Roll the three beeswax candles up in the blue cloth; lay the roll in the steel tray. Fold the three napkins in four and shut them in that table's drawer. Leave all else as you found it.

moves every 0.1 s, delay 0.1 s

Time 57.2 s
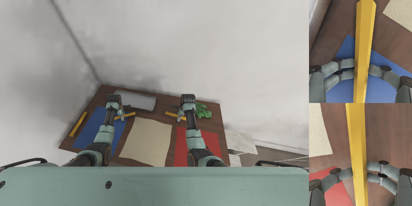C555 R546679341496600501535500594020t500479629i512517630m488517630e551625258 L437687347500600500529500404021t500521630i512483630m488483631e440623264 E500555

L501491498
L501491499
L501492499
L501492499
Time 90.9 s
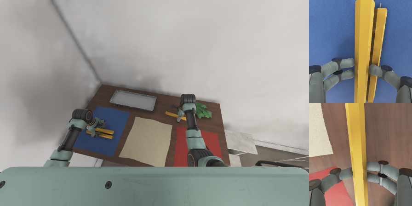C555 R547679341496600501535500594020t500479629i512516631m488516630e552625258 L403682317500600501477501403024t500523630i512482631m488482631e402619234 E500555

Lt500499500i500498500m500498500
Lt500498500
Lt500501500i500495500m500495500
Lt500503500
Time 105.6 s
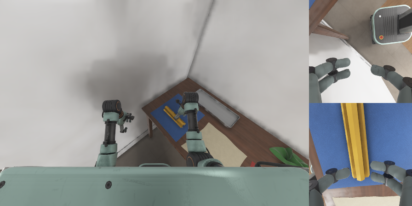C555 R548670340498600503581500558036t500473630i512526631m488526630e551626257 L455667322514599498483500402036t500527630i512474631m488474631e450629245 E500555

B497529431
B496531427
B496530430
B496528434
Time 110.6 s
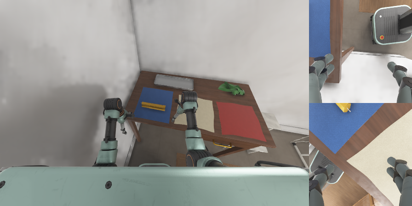C555 R545671342496600504578501562101t500440646i512558647m488558647e548625261 L454669326514599498483500402103t500561645i512441647m488442646e447628250 E500555

R498501499501496501500t500505500i500489500m500489500 L504501506t500494500i500512500m500512500
R497501498502495501500t500506500i500489500m500489500 L505501506t500494500i500513500m500513500
R498501498502495501500t500507499i500489500m500489500 L505502506500501499500t500493500i500512500m500512500
R498501498501495501500t500508499i500488500m500489500 L505501507501501499500t500492500i500512500m500512500
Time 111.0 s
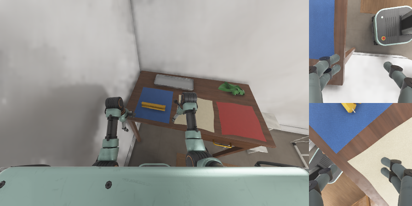C555 R544672342495600505574500567084t500446646i512546647m488547647e548626260 L456669329515599498482501402083t500555646i512454646m488455646e448628253 E500555

R498501498501495501500t500509500i500488500m500488500 L505501507501500499500t500491500i500512500m500512500
R497501498502494501500t500509500i500488500m500488500 L506502507t500491500i500512500m500512500
R497501499502494501500t500509500i500488500m500488500 L505502507501500499500t500491500i500512500m500512500
R497501499502494501500t500509500i500495500m500495500 L505502508t500491500i500505500m500505500
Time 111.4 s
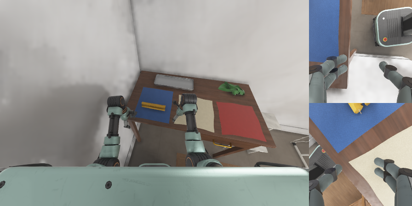C555 R543673342493600507568500573059t500456646i512532647m488533647e547626259 L458671333516599499482502402059t500545646i512468647m488468647e449627255 E500555

R497502498501494501500t500512500i500495500m500494500 L505502508t500489500i500505500m500505500
R497502498501494501500t500512500 L506502508501501499500t500488500i500503500
R497501498502494501500t500502500m500498500 L506502508t500495500i500501500m500501500
R497501498502494502500t500509498i500491498m500491498 L506501508t500491498i500509498m500508498
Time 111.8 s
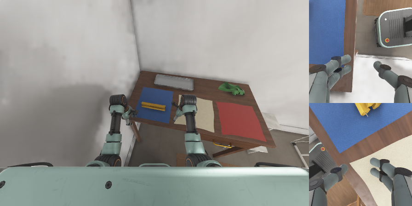C555 R541674341491599509561499580040t500469646i512526647m488526647e547626257 L460672337518598500481503402040t500531646i512474647m488474647e450626258 E500555

R497501498502493502500t500505500i500499500m500499500 L506502508501500499500t500495500i500501500m500501500
R498502498502493501500t500512497i500493498m500492498 L506502508t500489497i500507498m500507498
R497502499502494501500t500501501i500503501m500503501 L506502508500500499500t500499501i500497501m500497501
R497501499501494501500 L506502508500500499500
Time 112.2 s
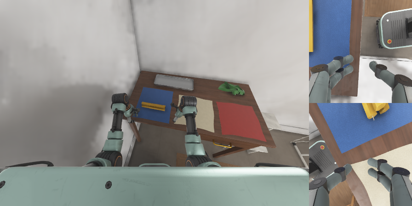C555 R540675341488599510553498585027t500477644i512521646m488521646e547627256 L462673341519598500481504402027t500523644i512479645m488479645e451625262 E500555

R497501498501494501500i500504501m500504501 L506502508501500499500
R497501498502494501500 L506502508
R497501498502494501500t500499500 L505502507501501499500
R497501498502494501500 L505501507
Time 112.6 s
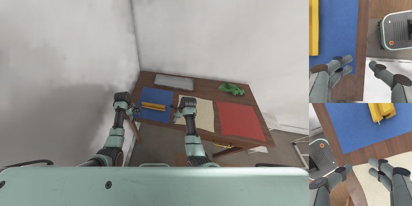C555 R538675341485598511545497589033t500474646i512525647m488525647e547627255 L465675345520598501481505402033t500526646i512475647m488475647e452624265 E500555

R497502498501495502500 L505502507501500499500
R497501498501495502500 L505502507
R498501499502494501500 L505501507
R498501499502494501500 L505501507501500499500
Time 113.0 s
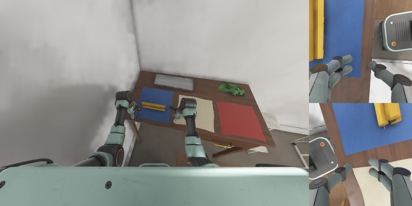C555 R537676340482598512537496593034t500474646i512525647m488525647e547627254 L467676348521598501480506402033t500526646i512475647m488475647e452623268 E500555

R498501499501495501500 L504501506
R498501498501496501500 L504501506
R498501498501496501500 L504501506
R498501498501496501500 L504501505500501499500
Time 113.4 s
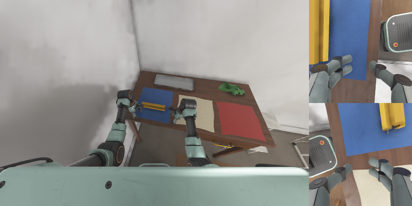C555 R535677340480597512530494595034t500474646i512525647m488525647e548627253 L469677352522597502480507402033t500526646i512475647m488475647e453621271 E500555

R499501499501496500500 L504501504
R499500499501496500500 L503501504501500500500
R498500499501497501500 L503500503
R499500498501498501500 L503500502
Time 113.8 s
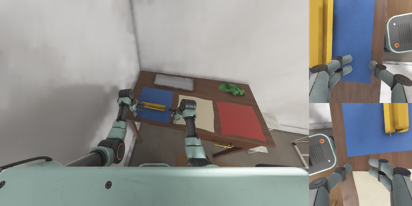C555 R535678340479597512525493597034t500474646i512525647m488525647e547627253 L470678354523597502480507402033t500526646i512475647m488475647e453620273 E500555

hold
hold
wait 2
R500499500 L500498499
R500498500 L499497499
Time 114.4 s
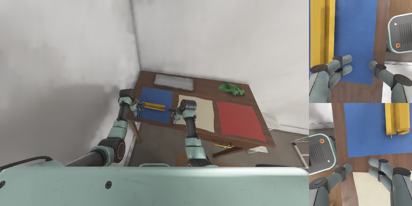C555 R534678340478597513524493597034t500474646i512525647m488525647e548627253 L471678354523597503480507402033t500526646i512475647m488475647e453620273 E500555

hold
R500498499
L500499499
R500499499
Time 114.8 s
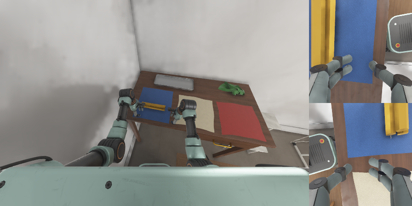C555 R534677340478597513524493597034t500474646i512525647m488525647e547627253 L470677354523597503480507402033t500526646i512475647m488475647e453620273 E500555

B501502501
B503509504
L500499500500500499500 B505518507
L497500500 B506520507
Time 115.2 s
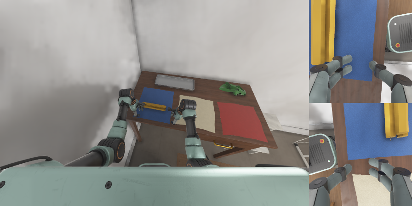C554 R533677341477597513524493597034t500474646i512525647m488525647e545627254 L469677355523597503480507402033t500526646i512475647m488475647e450620274 E500555

B504513504
hold
hold
hold
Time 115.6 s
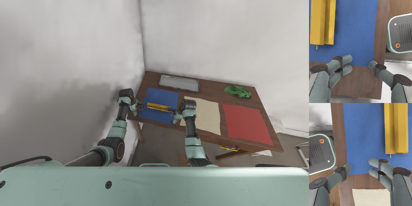C555 R534677340478597513524493597034t500474646i512525647m488525647e547627253 L470677354524597503480507402033t500526646i512475647m488475647e452620273 E500555

hold
hold
hold
hold
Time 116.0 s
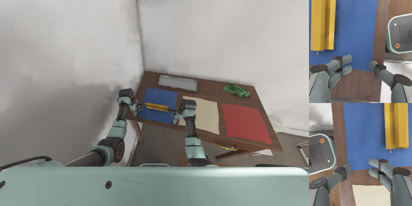C555 R534677340478597513524493597034t500474646i512525647m488525647e547627253 L470677355524597502480507402033t500526646i512475647m488475647e452620274 E500555

hold
hold
hold
R500501499 L500501499
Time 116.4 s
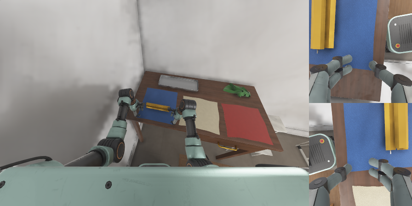C554 R534677340478597513524493597034t500474646i512525647m488525647e547627254 L470677355524597503480507402033t500526646i512475647m488475647e452620274 E500555

R499502500 L500503500
R499504500 L501504500
R500504499 L501504499
R501504498 L501504499
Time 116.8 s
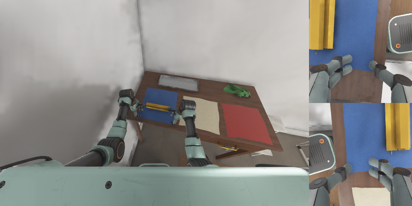C555 R534679340478597513524493597034t500474646i512525647m488525647e547627253 L471679355524597502480507402033t500526646i512475647m488475647e452620274 E500555

R500504499 L501504499
R500505499 L501504500
R500504499 L501505500
R500504499 L501504499
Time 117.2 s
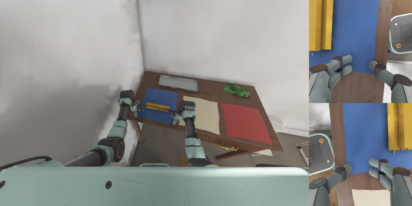C555 R534681340478597513524493597034t500474646i512525647m488525647e548627253 L471682355524597502480507402033t500526646i512475647m488475647e452620274 E500555

R500503499 L501503499
R500502499 L501502499
hold
hold
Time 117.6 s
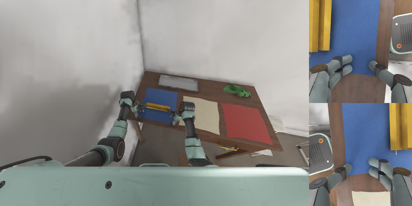C555 R534683340478597513524493597034t500474646i512525647m488525647e548627253 L471683355524597503480507402033t500526646i512475647m488475647e452620274 E500555

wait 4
R499499499
hold
hold
hold
L500500499
R500501500 L501501499
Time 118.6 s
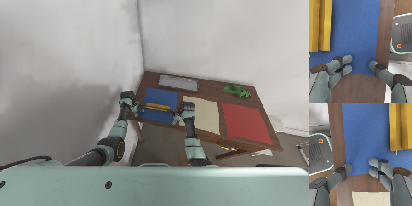C555 R534683340478597513524493597034t500474646i512525647m488525647e547627253 L471683355524597502480507402033t500526646i512475647m488475647e452620274 E500555

L501502499
R500501500 L501502499
R499502499
R499502500
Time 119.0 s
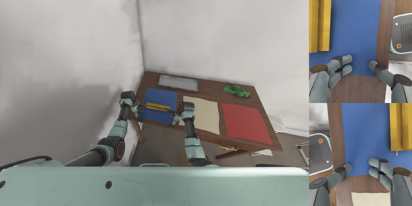C554 R534684341478597513524492597033t500474645i512525647m488525647e548627254 L471684355524597502480507402033t500526646i512475647m488475647e452620275 E500555

hold
Lt500501500
hold
R500502499
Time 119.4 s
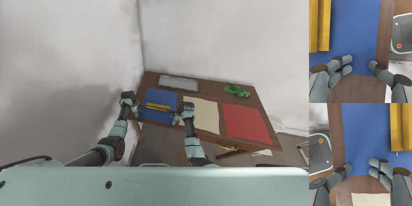C554 R533684341478597512523493597034t500474645i512525647m488525647e548627254 L471684355524597502480507402034t500526645i512475647m488475647e452620275 E500555

Ri500499500m500499500 Lt500500501i500501500m500501500
R500502500t500502499i500497499m500497499 L501502500500500500500t500497499i500503499m500502499
Rt500509498i500493498m500492498 L501502500499500500500t500490497i500508498m500508498
R500501501t500515495i500488496m500488496 L501502501t500483494i500513496m500513496
R501501502t500522491i500483494m500483494 L500500502t500477491i500518494m500518494
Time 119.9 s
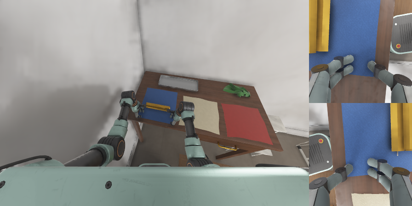C554 R533684341478597512524493597020t500481643i512518645m488518645e548627254 L472684356523597501480506402018t500517643i512482645m488482645e452619276 E500555

R501500502t500518492i500485495m500485495 L500500501t500480491i500517494m500517494
R500499501t500512496i500489497m500489497 L501500500t500488496i500511497m500511497
R500500500t500486508i500510505m500509505 L501500500t500515508i500489505m500489505
R500501500t500485509i500510506 L501501501t500515508i500489506m500489506
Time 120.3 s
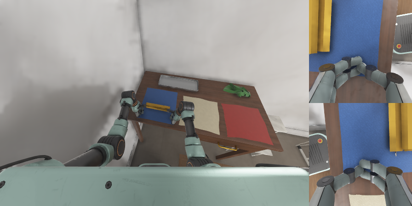C554 R534684342478597513524493597001t500491642i512510644m488507643e548627255 L472685356524597501480506402000t500508641i512490644m488492642e452619277 E500555

R500501501 L501502501t500513507
R500503502t500495503m500507504 L501503501501500500500i500497502m500491505
R500504501501500500500t500500501i500498499m500501501 Lt500500501i500503499m500497502
R500503501t500507498i500493498m500496499 L501504500t500491497i500510497m500505499
